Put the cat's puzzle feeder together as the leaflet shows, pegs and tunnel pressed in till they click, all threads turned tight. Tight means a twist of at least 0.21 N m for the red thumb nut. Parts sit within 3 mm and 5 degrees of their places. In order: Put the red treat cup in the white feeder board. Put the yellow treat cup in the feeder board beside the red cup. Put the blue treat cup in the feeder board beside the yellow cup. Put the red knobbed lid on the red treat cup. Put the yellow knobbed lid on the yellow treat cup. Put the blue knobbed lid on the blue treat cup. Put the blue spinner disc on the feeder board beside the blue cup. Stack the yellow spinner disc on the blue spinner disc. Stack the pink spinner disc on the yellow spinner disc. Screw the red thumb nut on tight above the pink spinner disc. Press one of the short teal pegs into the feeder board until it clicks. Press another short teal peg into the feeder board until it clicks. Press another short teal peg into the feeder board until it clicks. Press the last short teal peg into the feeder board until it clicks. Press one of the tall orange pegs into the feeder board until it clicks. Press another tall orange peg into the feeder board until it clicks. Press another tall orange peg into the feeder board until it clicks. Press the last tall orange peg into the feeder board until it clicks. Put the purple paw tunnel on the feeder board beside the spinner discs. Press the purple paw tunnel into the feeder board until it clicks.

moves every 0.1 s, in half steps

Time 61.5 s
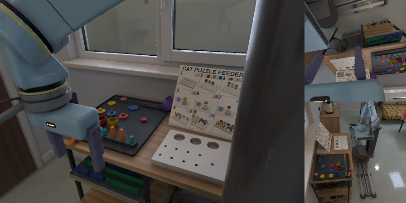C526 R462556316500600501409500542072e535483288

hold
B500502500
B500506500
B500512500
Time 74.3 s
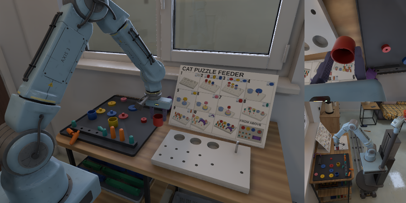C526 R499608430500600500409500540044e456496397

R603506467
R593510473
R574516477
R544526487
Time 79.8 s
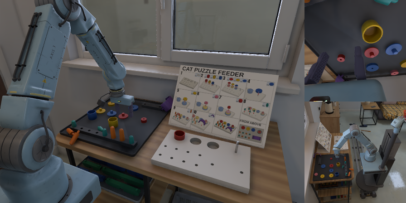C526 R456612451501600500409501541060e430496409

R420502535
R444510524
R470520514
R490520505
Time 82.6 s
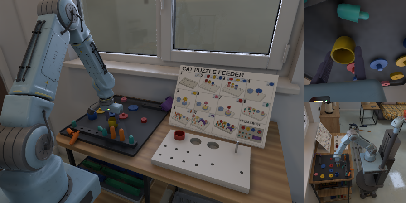C526 R444625456500600501409500542045e426504418

R504468499
R519456491
R539452483
R563458472
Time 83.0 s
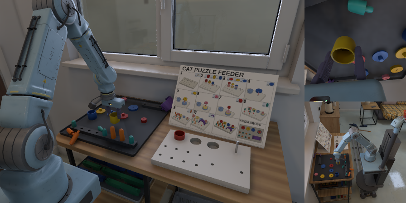C526 R448616454501600501409500542045e427498412

R580472465
R592480462
R595482459
R593484458
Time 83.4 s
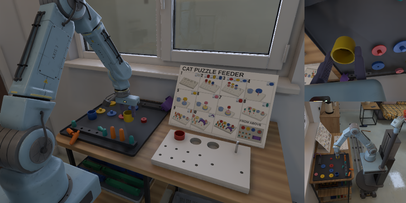C526 R465611447500600501409500542045e438495405

R595488459
R594494461
R595498459
R596498457e548510486
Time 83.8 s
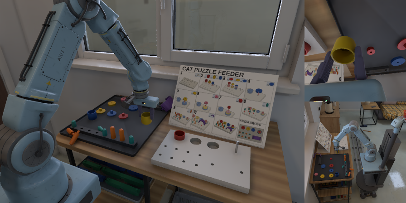C526 R489609436500600500409500542045e450496400

R593500458
R597500459
R597502459
R597500457
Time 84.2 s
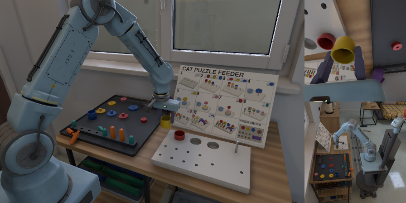C526 R510609427500600500409500542045e462499397

R595502459
R592502460501500498500
R588504461
R568518469
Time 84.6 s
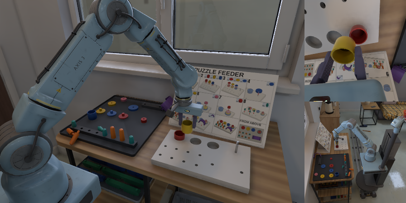C526 R530610418501600500409501542045e474505392

R548532480
R524538491
R508532496
R501518498
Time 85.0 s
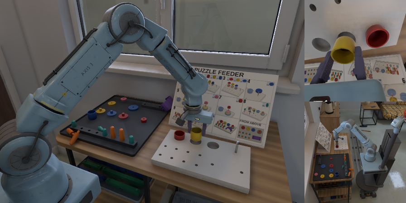C526 R537617415501600500409501542045e481511392

hold
hold
hold
R500502500
R497504501
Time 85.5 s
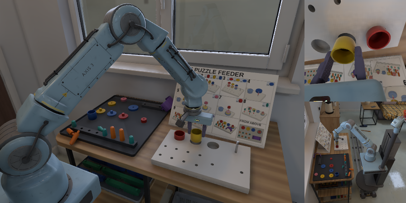C526 R537618415501600500409501542045e481511392

R497508501
R500510500
R500512500
R500510500
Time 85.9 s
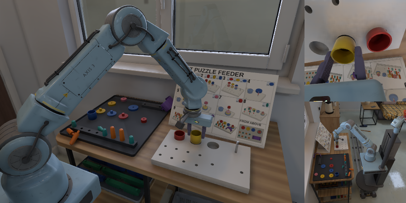C526 R537620415501600500409501542045e482512393

R500508500
R500506500
R500506500
R500508500
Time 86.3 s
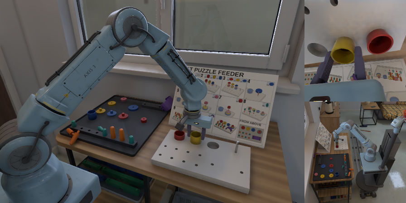C526 R537621415501600500409501542045e483513393

R500510500
R500512500
R500512500
R500510500
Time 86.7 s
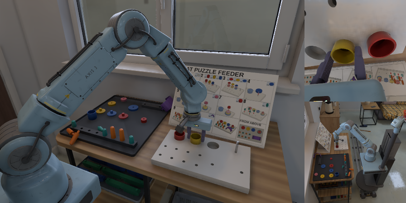C526 R537624415501600500409501542045e484515393

hold
hold
hold
R500502500499500502510
hold
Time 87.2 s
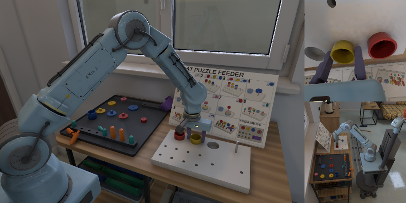C526 R537624415500600500409500542050e484515394

R500502500500500500500
hold
hold
R497496501
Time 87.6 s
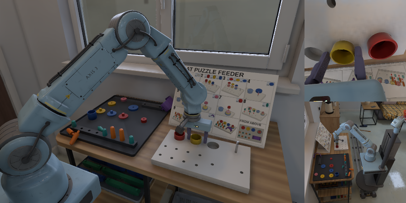C526 R537625415501600500409500542055e484515394

R495494503
R495484503
R497470501
R480466510
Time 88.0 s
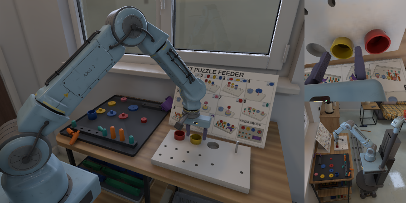C526 R536621415501600500409500542055e482513393

R453470523
R428478536
R413484544500500500505
R406490546
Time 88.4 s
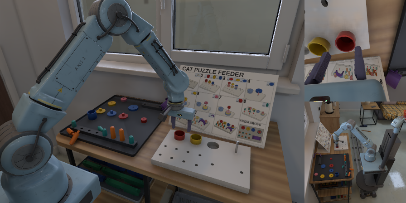C526 R519615424501600500409501542057e472505396

R403492547
R403492547
R403494549
R405494548
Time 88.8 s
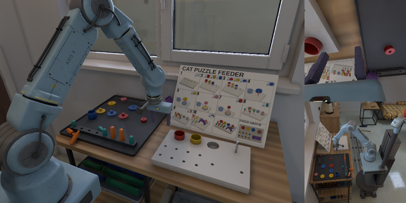C526 R500614433501600501409501542060e458500401

R403494547
R403494547
R403496547e433494527
R405498548498500499500e431496526
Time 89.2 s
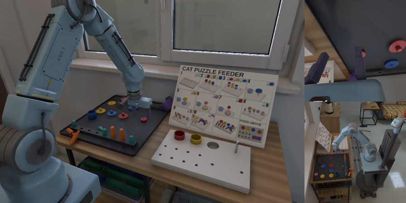C526 R479613443501600501409500542060e444498406

R403496549e436498522
R403496547e440500519
R403498547e440502519
R403500547e440506519
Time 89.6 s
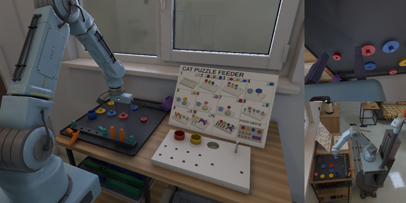C526 R454612455501600500409501542060e430498411

R403500549e440508519
R405500548e441510519
R403500547
R403502547
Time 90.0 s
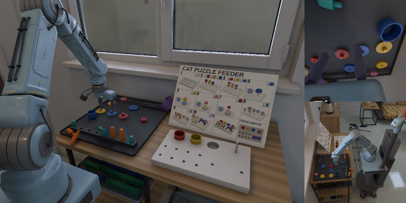C526 R433612466501600500409501542060e416500415

R405504548
R408504546
R416504540
R438512531
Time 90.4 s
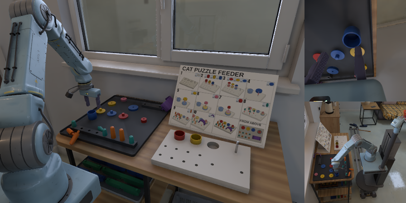C526 R415613475501600500409501542060e404504418

R470522516
R489518507
hold
R498500499
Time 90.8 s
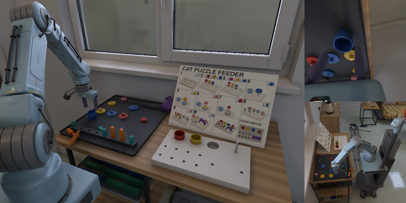C526 R411616477501600500409501542060e402507421

hold
R500500500
R502512501
R503528499
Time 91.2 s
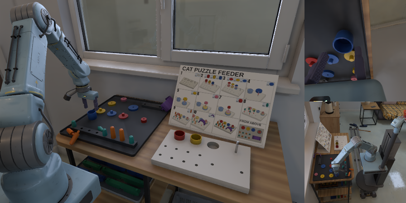C526 R411617477501600500409501542060e402507421

R501536498
R501538498
R503528499502500501500
R508514496
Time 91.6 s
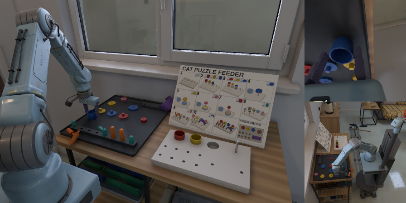C526 R411625476501600501409500542060e402511425

hold
R503500499
R500500500500500500460
R500500500500500500460
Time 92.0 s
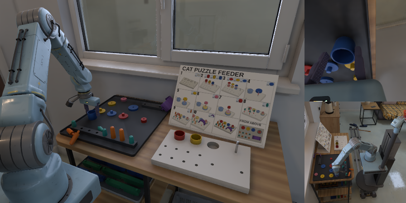C526 R412625476501600501409500542054e403511425

R500500500500500500460
R500500500500500500460
R500500500500500500490
R500500500500500500490
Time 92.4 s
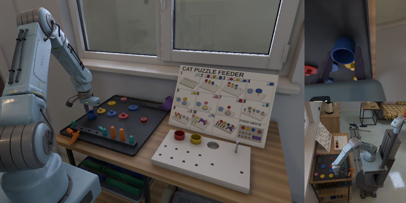C526 R412625476501600501409500542045e403511425

R500500500500500500490
hold
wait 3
R500484500
R504466499
